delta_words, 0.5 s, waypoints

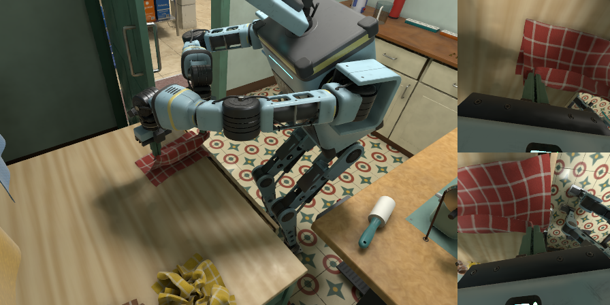R -68 711 903, 3 98 -20, 60 14 78, 2. L -219 708 761, 0 100 1, 72 0 70, 2. Base. Camera 974, 3 68 74, 100 -4 0

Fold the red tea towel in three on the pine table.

R right 21 down 2 near 21 tipaway 0 close 2 L right 21 down 3 near 22 tipnear 2 tipright 1 close 2 B500500500
